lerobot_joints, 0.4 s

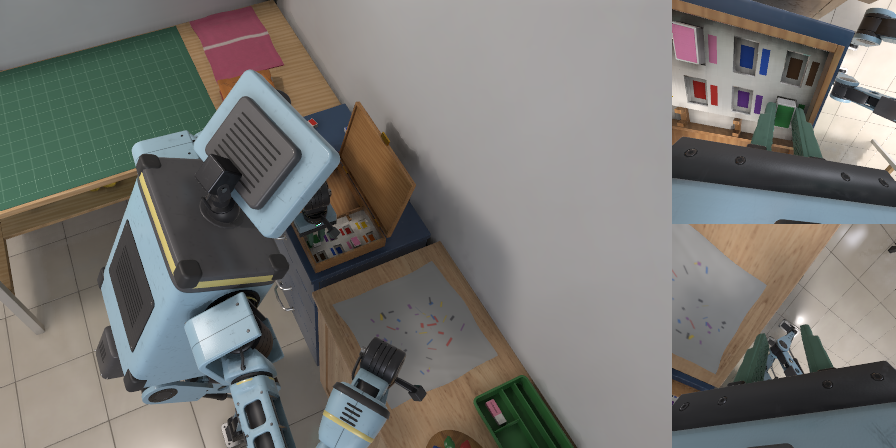R joints 133 101 -84 135 -79 105 -105, 295 -440 178, 1 0 -100, -65 -76 -1, 40. L joints 114 27 -94 124 82 -87 7, 370 68 47, 1 0 -100, -100 0 -1, 21. Torso joints 373. Base. Camera 31 -759 1445, 25 50 -83, 91 -42 1
{"right_j1.pos": 133.1, "right_j2.pos": 101.3, "right_j3.pos": -84.2, "right_j4.pos": 134.6, "right_j5.pos": -78.5, "right_j6.pos": 104.8, "right_j7.pos": -105.1, "right_grip.pos": 37, "left_j1.pos": 114.1, "left_j2.pos": 27.0, "left_j3.pos": -94.0, "left_j4.pos": 124.0, "left_j5.pos": 82.1, "left_j6.pos": -87.3, "left_j7.pos": 7.3, "left_grip.pos": 19, "t1.pos": 373.3, "forward.pos": 0.0, "left.pos": 0.0, "turn_left.pos": 0.0}

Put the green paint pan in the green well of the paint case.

{"right_j1.pos": 133.1, "right_j2.pos": 101.2, "right_j3.pos": -84.2, "right_j4.pos": 134.6, "right_j5.pos": -78.5, "right_j6.pos": 104.8, "right_j7.pos": -105.1, "right_grip.pos": 37, "left_j1.pos": 113.3, "left_j2.pos": 27.1, "left_j3.pos": -94.6, "left_j4.pos": 123.8, "left_j5.pos": 81.0, "left_j6.pos": -86.9, "left_j7.pos": 7.1, "left_grip.pos": 0, "t1.pos": 373.2, "forward.pos": -0.1, "left.pos": 0.0, "turn_left.pos": 0.0}
